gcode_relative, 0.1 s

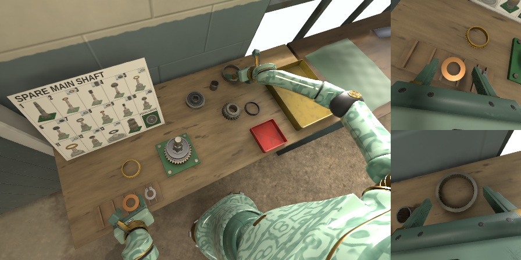R 708 -372 57, 67 -12 -73, -17 -99 0, 110. L 454 346 57, 66 -1 -75, 0 -100 1, 72. Base. Camera 369 205 783, 25 -28 -93, -56 -82 10

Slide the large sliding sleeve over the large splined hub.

T1 G91 G1 X-0.2 Y0.6 Z-7.6
